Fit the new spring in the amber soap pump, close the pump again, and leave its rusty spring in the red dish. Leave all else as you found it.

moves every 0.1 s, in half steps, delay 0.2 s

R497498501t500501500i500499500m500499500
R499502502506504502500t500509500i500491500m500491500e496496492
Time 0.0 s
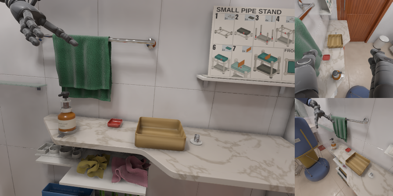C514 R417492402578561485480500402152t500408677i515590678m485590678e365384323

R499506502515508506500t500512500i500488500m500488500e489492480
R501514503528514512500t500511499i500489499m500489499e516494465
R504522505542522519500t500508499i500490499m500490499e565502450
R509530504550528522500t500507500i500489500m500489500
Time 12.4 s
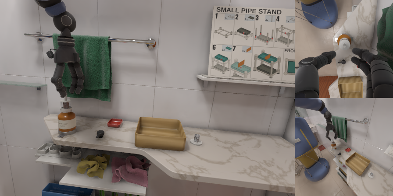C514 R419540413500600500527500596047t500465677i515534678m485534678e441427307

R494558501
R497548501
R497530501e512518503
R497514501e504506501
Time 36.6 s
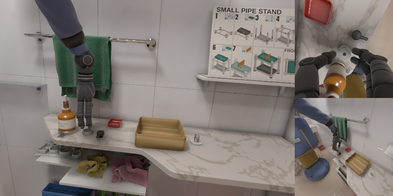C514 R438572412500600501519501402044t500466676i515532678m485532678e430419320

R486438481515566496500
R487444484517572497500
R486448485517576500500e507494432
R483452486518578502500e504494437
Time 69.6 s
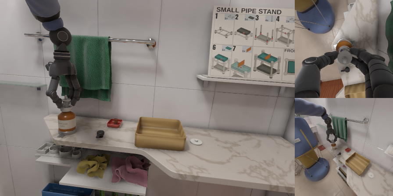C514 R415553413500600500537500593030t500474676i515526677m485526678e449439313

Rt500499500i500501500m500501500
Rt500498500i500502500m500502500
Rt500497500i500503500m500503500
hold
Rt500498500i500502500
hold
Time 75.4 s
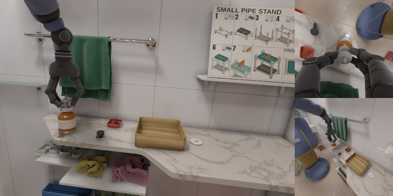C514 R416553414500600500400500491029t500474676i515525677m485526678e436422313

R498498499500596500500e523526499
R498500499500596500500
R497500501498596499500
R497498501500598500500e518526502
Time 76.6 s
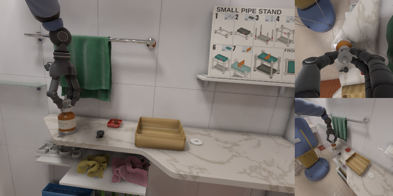C514 R415553413500600500535500594029t500474676i515526677m485526678e449439312

hold
Rt500513496i500490497m500488496
Rt500504499i500497499m500496499
Rt500499500i500501500m500501500
Rt500498500i500502500m500502500
R500500500t500497500i500503500m500503500
Ri500503500
Rm500502500
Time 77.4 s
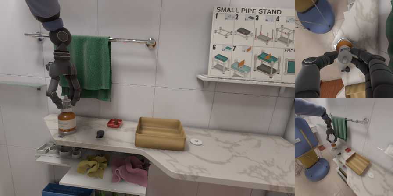C514 R415553413500600500537500593033t500472676i515527677m485528678e449439313

hold
R497498501500494500500
R497498501500472500500t500498500m500501500
R499498502500446500500e491484496
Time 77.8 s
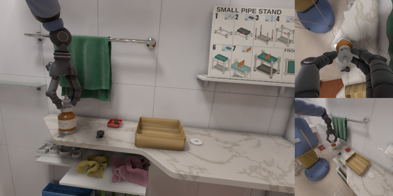C514 R415553413500600500537500593038t500470676i515530677m485530678e449439313

R499498502500424500500t500498500
R499496502500410500500i500501501
R501498503500402500500e484476499
R501498503500402500500
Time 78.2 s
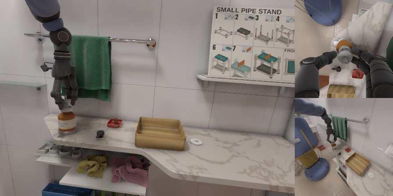C514 R415553413500600500493500600040t500468676i515530677m485531678e447436312

R499498502500402500500e478472500
R499500502500402500500
R499498504501402498500
R499498504501402498500e479476503
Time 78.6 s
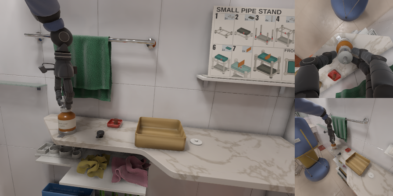C514 R416553413499600500435500576041t500468676i515532678m485531678e443430312

R499498502498402499500
R498498503498402499500e475472505
R498498503500404500500
R498498503500402500500e476474503
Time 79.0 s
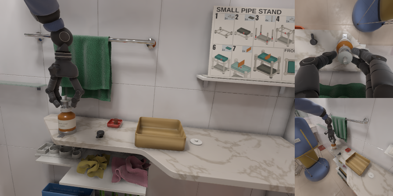C514 R416553414500600500401500513041t500468676i515532678m485531678e438425313

R498498503500402500500
R496496502500402500500
R496498502500402500500e471474504
R496498502501400498500
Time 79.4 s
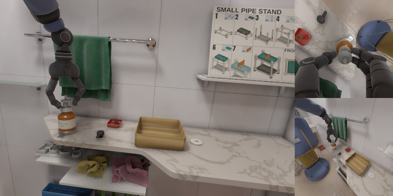C514 R416553414500600500423499437041t500468676i515532678m485531678e432419314

R496498502501400498500
R496498502500398500500e469474510
R497498501498398499500
R494498501500396500500
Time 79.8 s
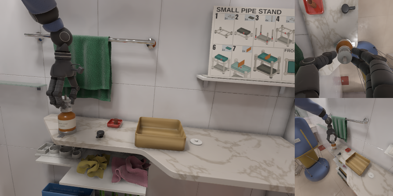C514 R415553414500600500486500401041t500468676i515532678m485531678e425413315

R496498499500396500500e466476508
R496498499500402500500
R497498501500418500500
R497498501500442500500
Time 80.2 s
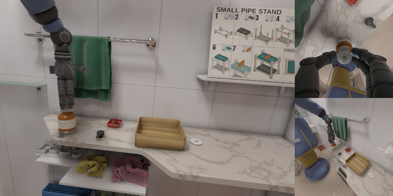C514 R415553414500600500559500419041t500468676i515532678m485531678e417407318

R500498500500470500500
hold
hold
hold
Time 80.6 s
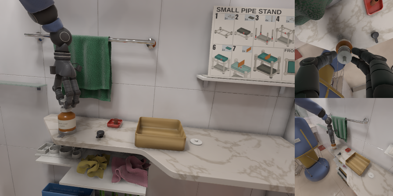C514 R415553414500600500584500445041t500468676i515532678m485531678e413404319

Rt500504500i500494500m500495500
hold
Rt500504500i500494500m500495500
Rt500501500i500495500m500495500
Rt500509498i500493498m500493498
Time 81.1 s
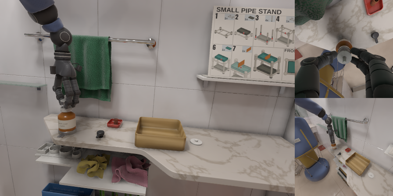C514 R415553414500600500583500445037t500470676i515529678m485529678e413404319

Rt500522492i500484494m500484494
Rt500532486i500476490m500476490
Rt500529487i500478491m500478491
R497498501500510500500i500477492m500478492e500500500
R499496502500534500500i500478492
R499496502500560500500t500528489
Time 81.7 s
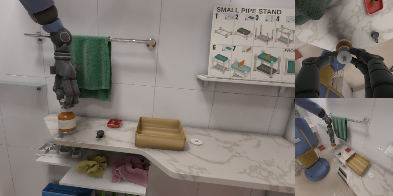C514 R415554414500600500583500444029t500474676i515524678m485525677e413404319

R499498502500584500500
R501498503500598500500e536524490
R501498503500602500500
R502498501501602498500t500526489m500479493
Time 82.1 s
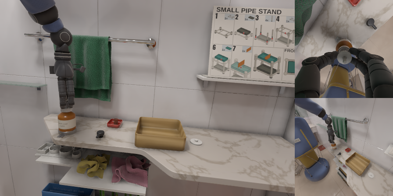C514 R415554414500600500546500411029t500474676i515524678m485525677e417407318

R502498501501602498500e538528490
R500498500500602500500t500525490i500479493m500480493
R500498500500602500500e534530492
R500498500500602500500i500480493
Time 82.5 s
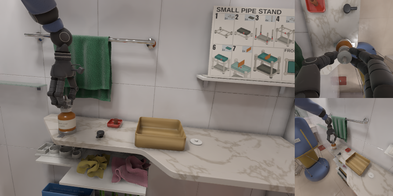C514 R415554414500600500473500404029t500474676i515524678m485525678e425413316

R500498500500602500500e531528494
R500498500500602500500t500524490
R500498500500600500500
R500498500500598500500e528528495
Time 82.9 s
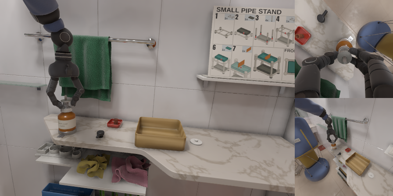C514 R416554414500600500414500449029t500474676i515525678m485525678e432419314

R498498499501598498500
R498498499501596498500
R498498499500598500500e524528497
R498498499500598500500
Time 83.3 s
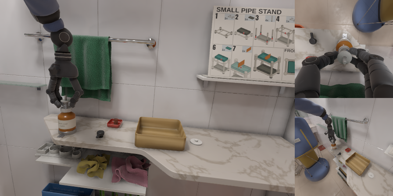C514 R416554414500600500402500520029t500474676i515525678m485525678e438425313

R498498499500596500500
R498498499500598500500e519526501
R496498499498596499500
R496498499498584499500
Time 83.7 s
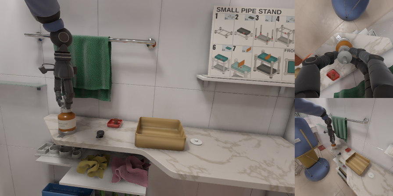C514 R416554413499600501440499580029t500474676i515525678m485525678e444432312

R497498501500566500500
R497498501500540500500e507510497
R500498500
hold
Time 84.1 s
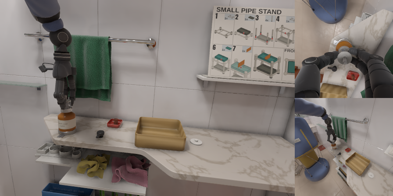C514 R415554413500600500487500599028t500474676i515523678m485526678e447436313

Ri500483494
Rt500518493i500487495m500484495
Rt500506498i500496499m500494499
Rt500499500i500501500m500501500
Rt500498500i500502500m500502500
Rt500497500i500503500m500503500
Rt500496500i500503500m500503500
